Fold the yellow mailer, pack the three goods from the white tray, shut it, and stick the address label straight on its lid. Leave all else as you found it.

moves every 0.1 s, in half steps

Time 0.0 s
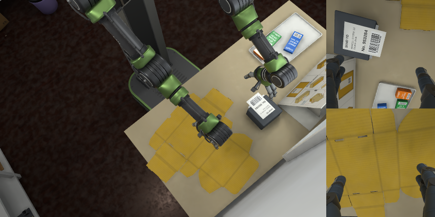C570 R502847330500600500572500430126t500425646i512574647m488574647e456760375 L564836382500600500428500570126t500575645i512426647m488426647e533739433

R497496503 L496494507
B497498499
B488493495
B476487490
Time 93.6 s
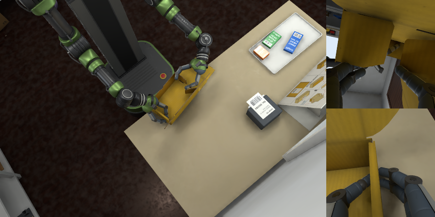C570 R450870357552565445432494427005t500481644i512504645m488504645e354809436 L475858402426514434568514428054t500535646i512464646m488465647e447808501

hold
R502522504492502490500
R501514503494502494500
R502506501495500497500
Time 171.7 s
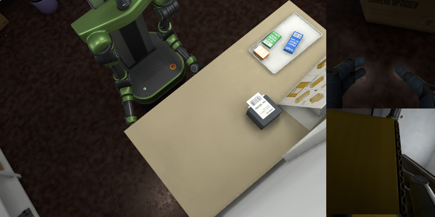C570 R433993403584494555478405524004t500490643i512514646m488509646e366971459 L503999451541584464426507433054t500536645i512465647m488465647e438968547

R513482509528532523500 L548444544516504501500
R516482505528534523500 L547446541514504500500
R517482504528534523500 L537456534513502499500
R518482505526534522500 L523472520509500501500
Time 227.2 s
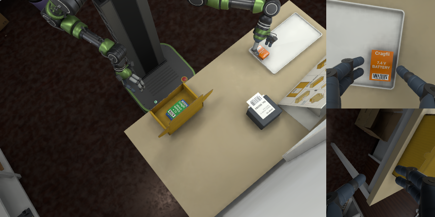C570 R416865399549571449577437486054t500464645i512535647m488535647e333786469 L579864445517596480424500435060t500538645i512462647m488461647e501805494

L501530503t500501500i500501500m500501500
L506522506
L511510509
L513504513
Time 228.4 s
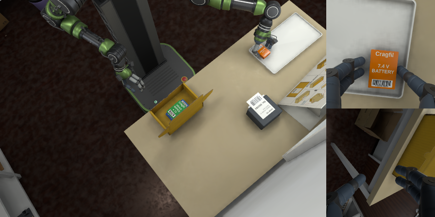C570 R416865399549571449577437487054t500464645i512535647m488535647e333786469 L581872447517597480423500436058t500538645i512464647m488463646e503804494

Lt500488500i500512500
Lt500502500i500512500m500512500
Lt500498499i500502499m500499500
Lt500493498i500504498m500501499
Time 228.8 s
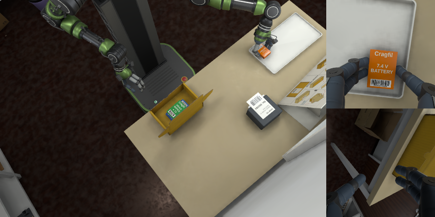C570 R416865399549571449577437487054t500463645i512535647m488535647e333786469 L581872447517597480423500436046t500534645i512472647m488470647e503804494

Lt500485497i500504498m500502499
Lt500486497i500508498m500505499
L499502502i500510498m500506499
Lt500489498m500507499
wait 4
L500474500
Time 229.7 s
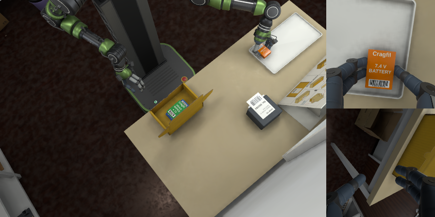C570 R416865399549571449577437486054t500464645i512535647m488535647e333786469 L581872447517597480423500436043t500530645i512470647m488470646e503804494

L498448499
L495424497500498500500
L486422493
L467440478503498502500
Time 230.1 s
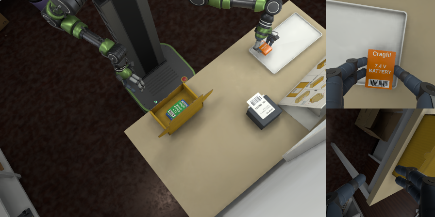C570 R416865399549571449577437487054t500464645i512535647m488535647e333786469 L580863447517597480424500435043t500530645i512470647m488469646e501805494

L447464460505500503500
L420482440507498504500
L401488425507498507500
L386488418507496507500
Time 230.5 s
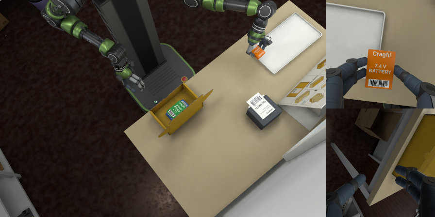C570 R416865399549571449577437486054t500464645i512535647m488535647e333786469 L567856437514598485425501434043t500530645i512470647m488469646e494807493

L380488414507496507500
L376488416507496504500
L376486416505498503500
L377486417503498502500
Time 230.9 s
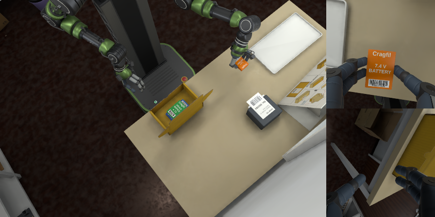C570 R416865399549571449577437486054t500464645i512535647m488535647e333786469 L548855423512599490426502433043t500530645i512470647m488469646e485808493

L376486419502498504500
L376486419
L375486420499500502500
L372486421
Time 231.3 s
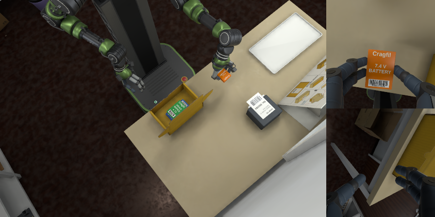C570 R416865399549571449577437486054t500464645i512535647m488535647e333786469 L523852406511599492427502432043t500530645i512470647m488469646e480809493

L372484421496502499500
L374484422494502498500
L374486422492502497500
L374492422492504497500
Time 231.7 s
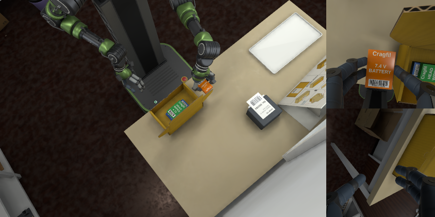C570 R416865399549571449577437486054t500464645i512535647m488535647e333786469 L499849392512599490426502432043t500530645i512470647m488469646e478809490

L374494422491504496500
L377496422489504495500
L381496427489504495500
L400494437491504496500
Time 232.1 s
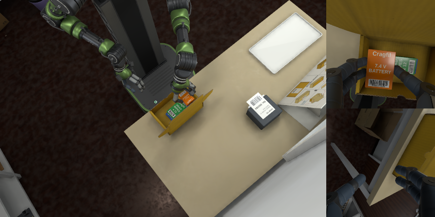C570 R416865399549571449577437486054t500464645i512535647m488535647e333786469 L477849377515597484425501434043t500530645i512470647m488469646e475808483

L422494451492504497500
L454496472
hold
hold
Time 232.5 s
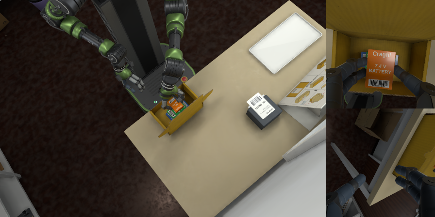C570 R415865398549571449577437486054t500464645i512535647m488535647e333786469 L466848370517597481424500435043t500530645i512470647m488469646e473806478

hold
hold
hold
L501522503
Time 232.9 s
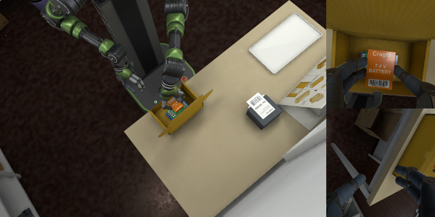C570 R415865399549571449577437486054t500464645i512535647m488535647e333786469 L466848370516597480424500435043t500530645i512470647m488469646e473806478

L501544503
L501562503
L501562503
L501552503
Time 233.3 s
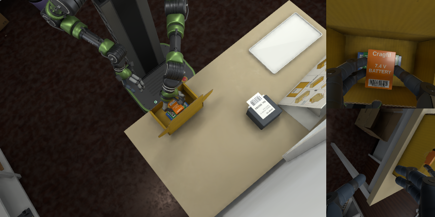C570 R415865399549571449577437486054t500464645i512535647m488535647e333786469 L466858370516597481424500435043t500530645i512470647m488469646e473807479

L501540503
L501528503
L501520503
L501512503
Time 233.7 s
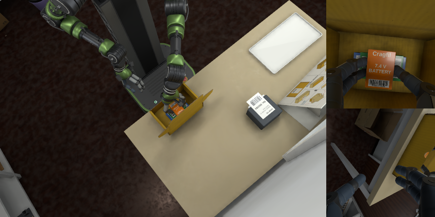C570 R415865399549571449577437486054t500464645i512535647m488535647e333786469 L466864370516597481424500435043t500530645i512470647m488469646e473807479

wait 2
Lt500492498i500508498m500505499
Lt500497500i500503500m500502500
Lt500501500i500499500m500499500
Lt500502500i500498500m500498500
Lt500503500i500497500m500496500
Lt500504500i500496500m500495500
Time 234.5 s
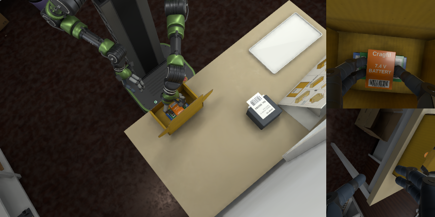C570 R415865399549571449577437486054t500464645i512535647m488535647e333786469 L466865370516597480424500435048t500532645i512468647m488468646e473807479

Lt500507500i500494500m500491501
Lm500490501
Lm500490501
Lm500491501
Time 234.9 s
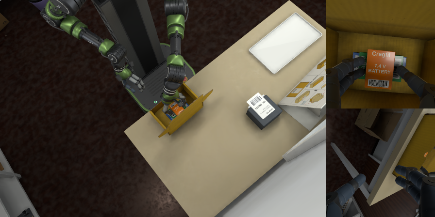C570 R415865399549571449577437486054t500464645i512535647m488535647e333786469 L466865370516597480424500435059t500539645i512462647m488462646e473807479

Lm500492501
L502500501
L502494501
L501478503
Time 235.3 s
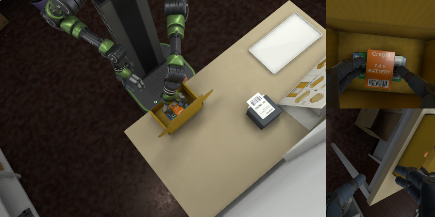C570 R415865399549571449577437486054t500464645i512535647m488535647e333786469 L466864370516597481424500435063t500539645i512462647m488456647e473807479

L501458503m500501500
L501436503m500506500
L501420503
L502418501m500505500
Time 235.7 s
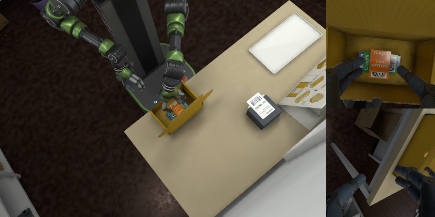C570 R415865399549571449577437486054t500464645i512535647m488535647e333786469 L466852370516597480424500435061t500539645i512462647m488460647e473807479

L502426501
L502454501501500498500
L501478503
hold
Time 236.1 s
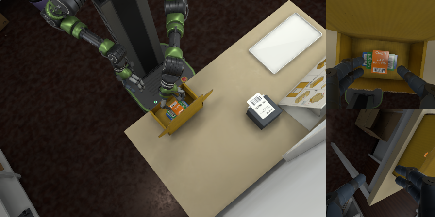C570 R415865399549571449577437486054t500464645i512535647m488535647e333786469 L467845370517597481424500435061t500539645i512462647m488461647e473806478

L499498502
hold
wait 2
B498496499
B493485498
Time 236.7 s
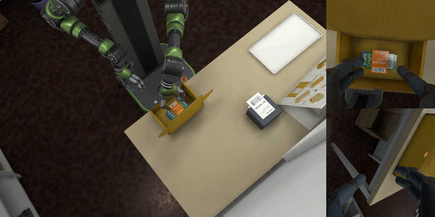C570 R415865398549571449577437486054t500464645i512535647m488535647e333786469 L466845370517597481424500436061t500539645i512462647m488461647e472806477

B486471496
B480460494
B478455493
B479457494
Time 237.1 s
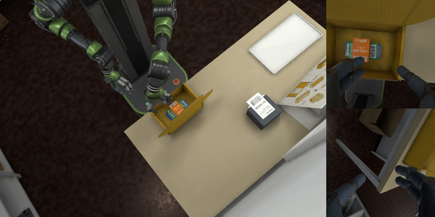C570 R396865395548571448577437485054t500464645i512535647m488535647e316786467 L447845366516597480422500437061t500539645i512462647m488461647e455806473

B483466495
B489479497
hold
hold
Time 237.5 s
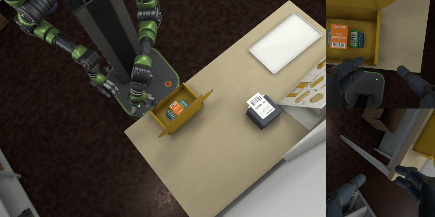C570 R383865393548570448576437485054t500463645i512535647m488535647e303786464 L433844364517597480422501438061t500539645i512462647m488461647e443806471

hold
hold
hold
hold
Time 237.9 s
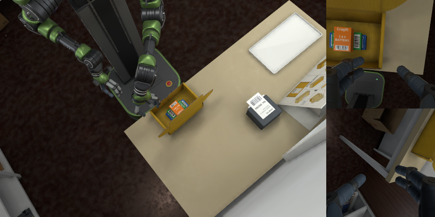C570 R385865393547571448577438484054t500464645i512535647m488535647e305786466 L436845364516597480422500438061t500539645i512462647m488461647e444806471

hold
hold
hold
hold
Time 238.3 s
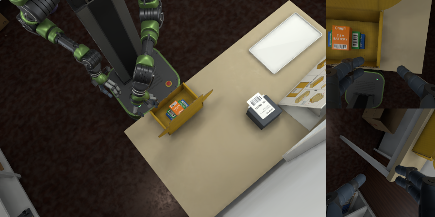C570 R384865393547571448576437484054t500464645i512535647m488535647e304786466 L435845364516597480422500438061t500539645i512462647m488461647e444806470

hold
hold
R519488484496484502500t500507500i500493500m500493500 L513496510495518485500t500493500i500507500m500507500
R542474462490468505500t500502500i500499500m500499500 L529494518489538472500t500488500i500512500m500512500
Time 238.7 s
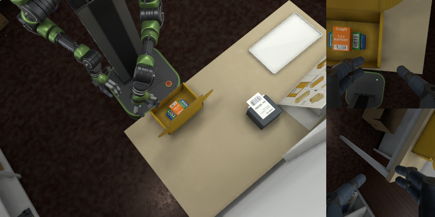C570 R385865393548571448577437485054t500464645i512535647m488535647e306786466 L435845364517597480422501438060t500539645i512462647m488462647e444806471

R563464440486452508500t500507499i500494499m500494499 L546492524485556460500t500488500i500512500m500512500
R570460428485446509500t500503500i500496500m500496500 L555492525483564454500t500498500i500502500m500502500
R574458419485440509500t500505500i500495500m500495500 L558494524486566451500t500494499i500505499m500505499
R574456414485436509500t500504500i500495500m500495500 L557494521486568451500t500499500i500502500m500502500
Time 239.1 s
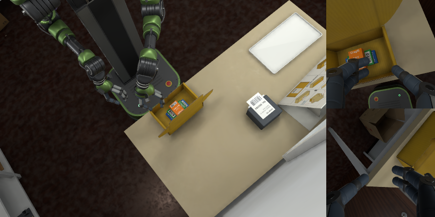C570 R398857380560569460579442517041t500470645i512528647m488528647e322794469 L445843368532586461406521472041t500529645i512472647m488471647e445808479

R573456413483432508500t500504500i500496500m500496500 L557494521487568449500t500494499i500505499m500506499
R572456410480430509500t500506499i500494499m500495499 L557494521487568449500t500499500i500502500m500503500
R573454409479428508500t500514496i500488497m500489497 L557494521487568449500t500497499i500502499m500503499
R576452408477426507500t500502500i500498500m500498500 L559492522487568449500t500501500i500499500m500499500
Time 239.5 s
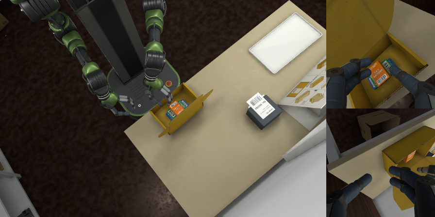C570 R412850364569569481566449556027t500478644i512521646m488522646e339804458 L455842371535571439413549508032t500525645i512476646m488476646e446809488

R577450406477422507500t500497502i500503501m500502501 L559492522488568450500t500497500i500502500m500502500
R576450404474420508500 L559490522488566450500t500494499i500504499m500505499
R574448403472418506500t500496501 L559490522490566451500t500492498i500506499m500506499
R573448404471418505500t500499500i500501500 L557490521491564450500t500503501i500499501m500499501
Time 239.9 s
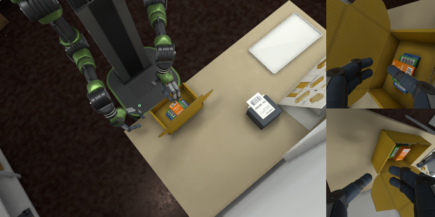C570 R426841347570571506531463587031t500475646i512524647m488523647e354810435 L466840374524556421442574535024t500520644i512479645m488480646e445810495

R574448407470418503500 L556490523493564451500m500496501
R572448410470422503500 L556488523493564451500m500496501
R563454421473430502500 L556488523493564451500
R551462437477444502500 L556488523494564449500
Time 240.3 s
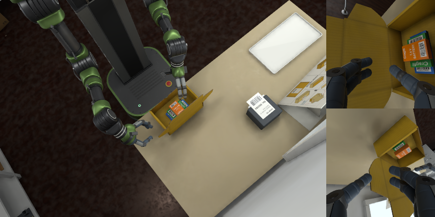C570 R439832331561575526485479597032t500475646i512524647m488524647e366807409 L477838377506548412484587546032t500525646i512476647m488477647e444810498

R529476464486466500500 L556488523496562450500
R511488486 L558486524497562448500
R501496498496496500500 L558484524497564448500
L558484524498566447500
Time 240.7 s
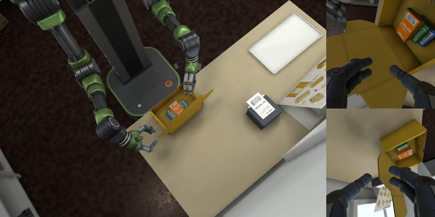C570 R443829326556577530470485594032t500475646i512524647m488524647e370804402 L487836381485546413530586541032t500525646i512476647m488476647e445810496

R499498502500500500500 L559484522499566445500
L559486522499566445500
L558484520499564445500
L557484519499564445500
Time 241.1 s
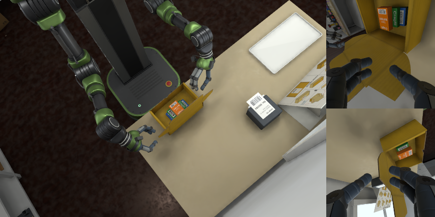C570 R443829326556577530470485594032t500475646i512524647m488524647e370804402 L497833385467554422570569518032t500525646i512476647m488476647e449809491

L556482516500564443500
L554484512500566443500
L551486505500566443500
L547486496499564445500
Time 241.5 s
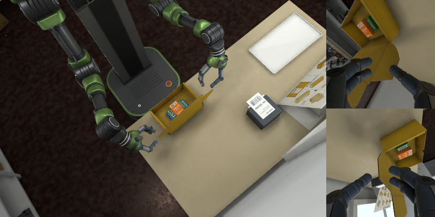C570 R443829326556577530470485594032t500475646i512524647m488524647e370804402 L507831388459566437590541484032t500525646i512476647m488476647e456809485

L541486490498558450500
L533488488497550458500
L519492493498532473500
R498498503
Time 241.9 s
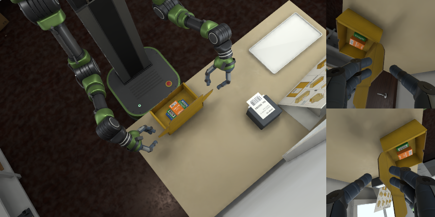C570 R443829326556577530470485594032t500475646i512524647m488524647e370804402 L514829386460577450588516455032t500525646i512476647m488476647e461807480

L499498502
hold
L499498502500500500500
R501502503t500503500i500497500m500497500 L498500499t500497500i500503500m500503500
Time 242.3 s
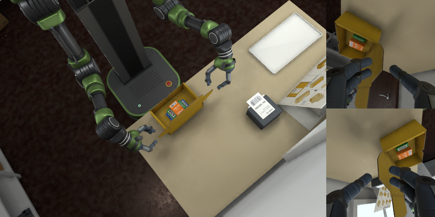C570 R443829326556577530470485594032t500475646i512524647m488524647e370804402 L514829386461577450587514454032t500525646i512476647m488476647e461807480

R510514506498500499500t500505499i500496499m500496499 L491512492t500496499i500503499m500503499
R519526512t500503500i500497500m500497500 L483526485498500499500t500497500i500503500m500503500
R524534517498500499500t500506498i500496499m500496499 L479536480t500497499i500503499m500503499
R526536519497500498500t500499500i500501500m500501500 L479538477497500498500t500501500i500499500m500499500
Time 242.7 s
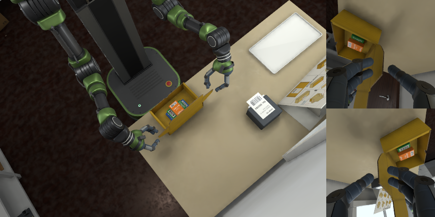C570 R446833327556577529470486594024t500479645i512520646m488520646e370805403 L512833383461577450587514454026t500522645i512479646m488479646e460807480

R526538519t500499500i500500501m500501500 L477538476t500500501i500501500m500500501
R523536516i500501501m500501501 L480534478t500500501i500500501m500499501
R516522512498500499500 L487522487498498499500
L494510494
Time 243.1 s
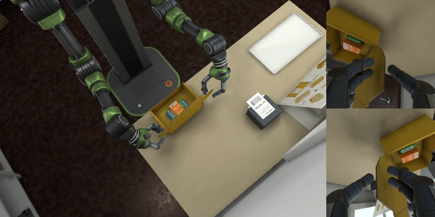C570 R450840330557577528470487595025t500479645i512521647m488521647e370805406 L509839379462577449588513453026t500522646i512479647m488479647e459807480

R502500501 L497502501
hold
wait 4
L497498501
hold
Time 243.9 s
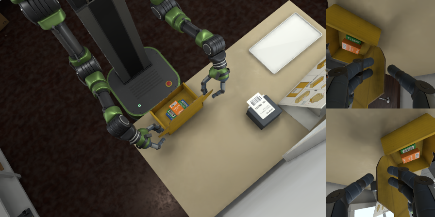C570 R451840330557577528470488595025t500479645i512521647m488521647e370805406 L508840379462577448588513454025t500521646i512480647m488479647e458808481

hold
hold
Rt500503501i500495500m500495500 Lt500495500i500506500m500505500
Rt500504501i500494500m500494500 Lt500494500m500506500
Ri500494500m500494500 Lt500494500i500506500m500506500
